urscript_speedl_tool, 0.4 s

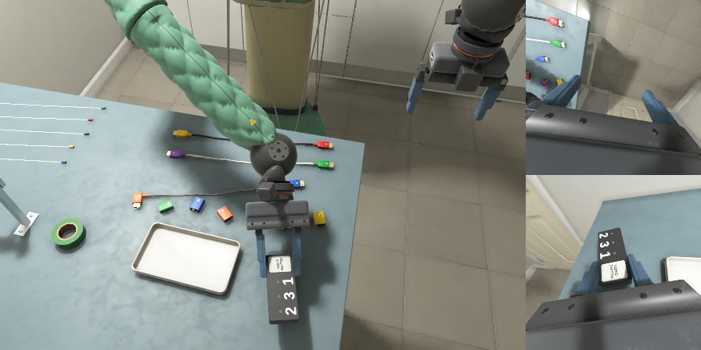R 22 669 311, 5 48 -87, -100 -1 -5, 49. L 324 506 547, 0 100 0, 99 0 -16, 110. Camera 724, -1 79 62, 100 1 0

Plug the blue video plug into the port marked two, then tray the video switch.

speedl(in_tool([-0.024, 0.087, -0.118, 0.56, 0.01, -0.31]), a=5) # right
rq_move(164) # right
speedl(in_tool([-0.007, -0.036, 0.022, -0.03, 0.03, 0.16]), a=5) # left
rq_move(150) # left
